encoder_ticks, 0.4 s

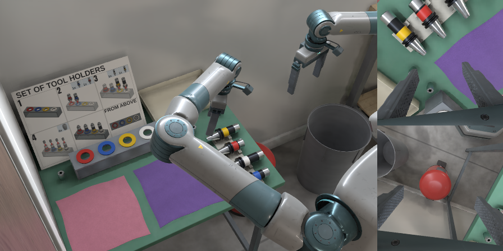R joints 104 54 -88 116 -77 98 -117, 526 -284 209, 0 0 -100, 0 100 0, 128. L joints 105 21 -99 97 -83 91 -62, 618 85 170, 7 13 -99, -70 71 4, 78. Torso joints 672. Base. Camera -102 800 1366, 49 -42 -77, -64 -77 1
3227,2658,1047,3363,1171,3164,717,128,3242,2292,923,3148,1105,3085,1344,78,672,0,0,2048

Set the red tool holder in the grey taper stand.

3227,2658,1047,3363,1171,3164,717,128,3233,2205,894,3169,1103,3083,1669,63,672,0,0,2048
